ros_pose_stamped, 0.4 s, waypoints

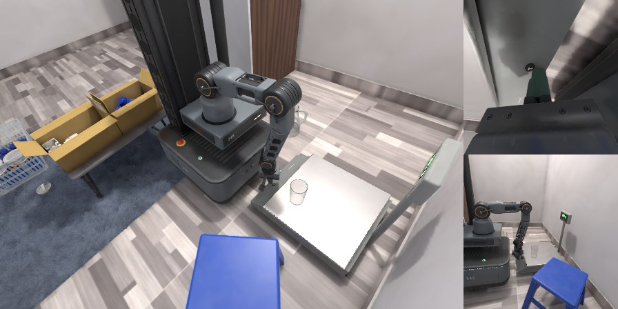R 337 46 88, 0 13 -99, -87 -49 -7, 0. Camera 742 -488 1044, -53 41 -74, 70 70 -11
pose: {position: {x: 0.3365, y: 0.0456, z: 0.0878}, orientation: {x: -0.864, y: 0.500, z: 0.035, w: 0.058}}
gripper: {position: 0.0000}

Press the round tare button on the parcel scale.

pose: {position: {x: 0.3365, y: 0.0512, z: 0.0818}, orientation: {x: -0.864, y: 0.499, z: 0.034, w: 0.058}}
